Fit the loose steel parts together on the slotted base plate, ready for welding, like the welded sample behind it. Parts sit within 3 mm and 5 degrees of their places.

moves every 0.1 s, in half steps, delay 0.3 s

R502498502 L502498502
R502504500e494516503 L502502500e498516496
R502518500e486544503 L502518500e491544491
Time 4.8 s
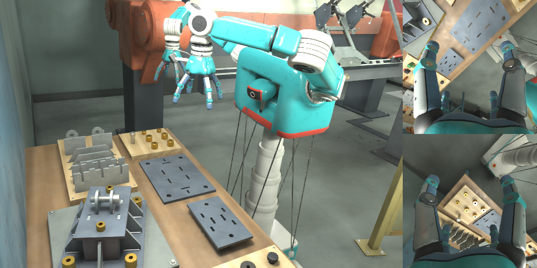C525 R473594590500600500543500410126t500427623i572500623m500572623r428500623e490532661 L502576475500600501458499591126t500573623i573500623m500427623r427500623e571534457

R500534500e482568506 L500536500e489568487
R500544500e482578504 L500546500e489576487
R502546502e482580504 L502546502e489574489
R504542502e484576502 L502542502e489570491
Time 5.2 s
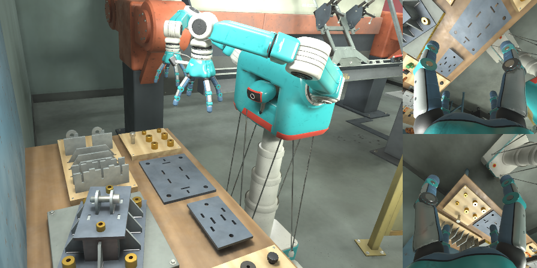C525 R473597590500600500543500410126t500427623i572500623m500572623r428500623e489537661 L502579475501600501458499591126t500573623i573500623m500427623r427500623e571538456

R502532502e486570501 L502532502e489562495
R502516500e488556499 L502516502e492546497
Re492528499 L502500502e494522501
hold
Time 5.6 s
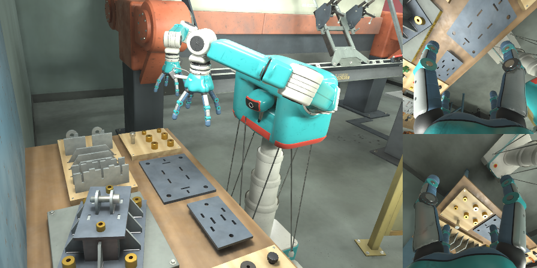C525 R473608590500600500543500409126t500427623i572500623m500572623r428500623e485554662 L502590475500600501458499591126t500573623i573500623m500427623r427500623e568554453

hold
hold
R502502504t500501500i499500500m500499500r501500500 L502500500500498500500
R510510517500496500500t500509500i491500500m500491500r509500500 L508496499500492500500e510490497
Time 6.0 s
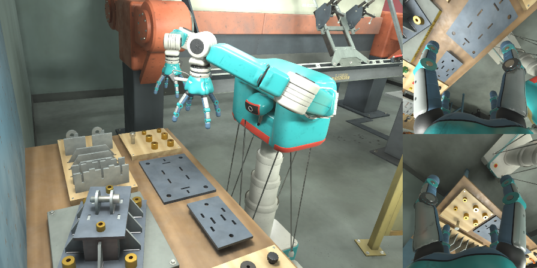C525 R473609590500600500542500409126t500427623i572500623m500572623r428500623e483561662 L502590476500600501458499591126t500573623i573500623m500427623r427500623e567560453

R517522534500492500500t500512500i488500500m500488500r512500500 L514492499500482500500e518478496
R525538550500490500500t500511500i489500500m500489500r511500500 L520490500500474500500e522474496
R530550559500488500500t500508499i490500499m500490499r510500499 L526494497500468500500e529478491
R530556563500486500500t500506500i489500500m500489500r511500500 L526496497500466502500e529484489
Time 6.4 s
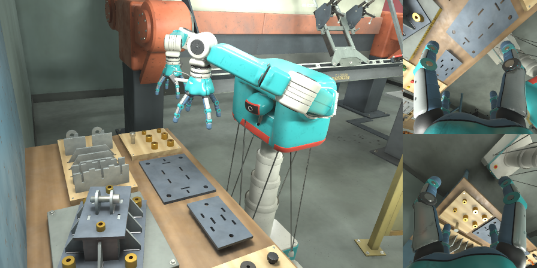C525 R474611593500600500544500410121t500433624i567500624m500567624r433500624e484562664 L503591475501600501454499589126t500573623i573500623m500427623r427500623e568559453

R530556561500486500500t500505500i489500500m500489500r511500500 L528494497500466500500
R530558559502486500500t500505500i488500500m500488500r512500500 L528494497500466500500
R527558554502486500500t500507500i489500500m500489500r511500500 L526496497500464500500
R520550540500488500500t500508500i489500500m500489500r511500500 L526498495500464500500
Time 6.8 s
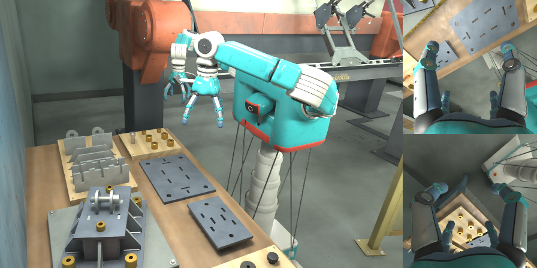C525 R480622606500600500553500415096t500444623i553500623m500553623r447500623e489565676 L508590475500600501434499575126t500573623i573500623m500427623r427500623e574554451

R513540527500492498500t500509500i488500500m500488500r512500500 L526496495500466500500
R507526513t500508500i488500500m500488500r512500500 L526496497500466500500
R502512504t500509500i488500500m500488500r512500500 L526498495500466500500
Rt500512500i494500500m500494500r506500500 L526498495500466500500
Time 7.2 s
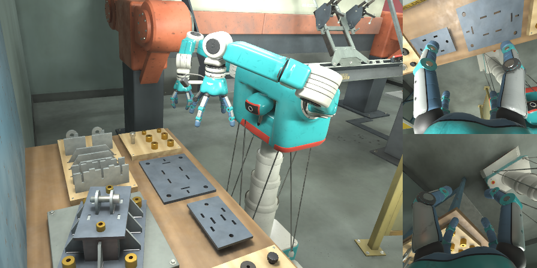C525 R485635616500600501561500420075t500452623i541500623m500541623r459500623e495569686 L513589474500600501416500554126t500573623i573500623m500427623r427500623e579553448

R502500500t500512500i495500500m500495500r505500500 L526496497500466500500
Rt500507499i498500499m500498499r502500499 L526498497500466500500
Rt500506498i488500496m500488496r512500496 L526500497500466500500
Rt500503500i499500500m500499500r501500500 L526500497500466500500
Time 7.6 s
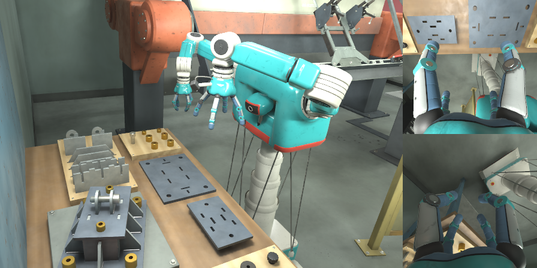C525 R485638617501600501561500421051t500465623i529500624m500529624r471500624e495570687 L519589473500600501405500530126t500573623i573500623m500427623r427500623e584553446

Rt500505499i493500498m500493498r507500498 L526500497500466500500
Rt500512496i486500494m500486494r514500494 L526504497500466500500e526492495
Rt500501500i501500500m500501500r499500500 L524508498500468500500
Rt500497502i508500503m500508503r492500503 L518510498500474500500
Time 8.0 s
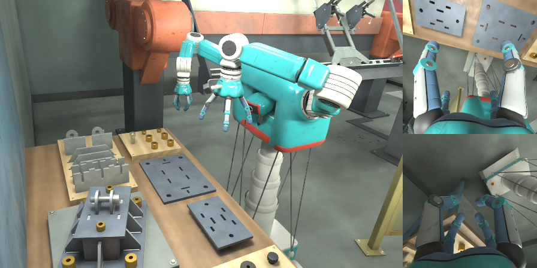C525 R486638617501600501561500421038t500471622i522500622m500522622r478500622e495570687 L523590472500600500400500507126t500573623i573500623m500427623r427500623e589552445

L512512497500480500500
Rt500498501 L506510499
L502506500
Ri501500500m500501500r499500500 L502502500
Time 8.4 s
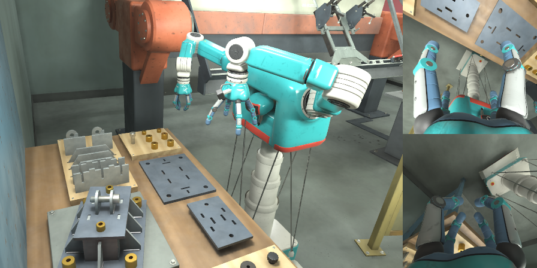C525 R486638617501600501561500421035t500474623i523500622m500523622r477500622e495570687 L528592471500600500402500482126t500573623i573500623m500427623r427500623e594551444

hold
hold
hold
hold
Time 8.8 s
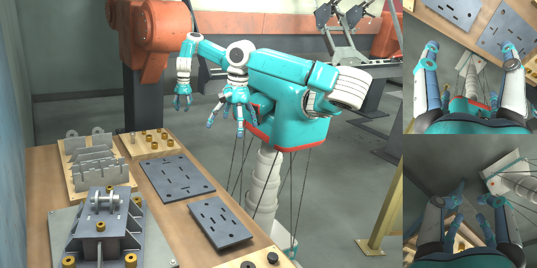C525 R486638617501600501561500421040t500474623i527500623m500527623r473500623e495570687 L529594471500600500402500479126t500573623i573500623m500427623r427500623e595552443

R500496500 L502496502
R502494502
L502496502
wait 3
B501500507
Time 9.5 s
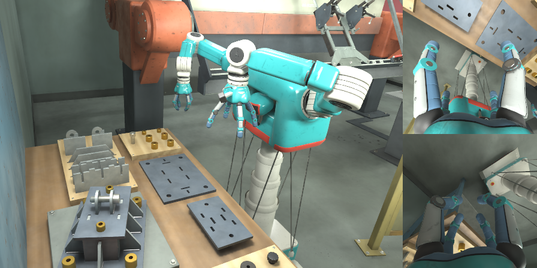C525 R486637617501600501561500421040t500474623i527500623m500527623r473500623e496570687 L529594471500600500402500479126t500573623i573500623m500427623r427500623e595552443

B502500518
R500498498 B502500533
L504496500500498500500 B503501545
B505503554
L500500498 B506504562
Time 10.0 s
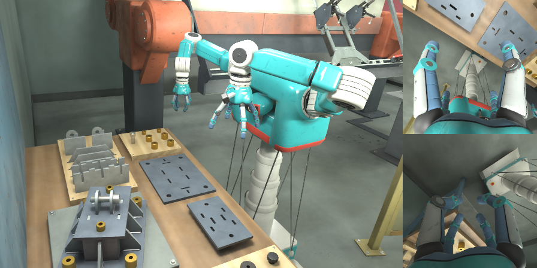C525 R484637613501600501564500423040t500474623i527500623m500527623r473500623e493570685 L532594469500600500403500476126t500573623i573500623m500427623r427500623e597552443

R500498498 L502500498 B506505567
B506508569
B506510566
B506512564
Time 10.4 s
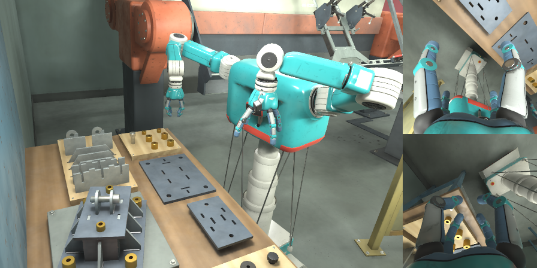C525 R477637596501600501575500433040t500474623i527500623m500527623r473500623e474570667 L547594461500600500408500461126t500573623i573500623m500427623r427500623e617552446

B506515561
B507517556
B507519548
B507520538
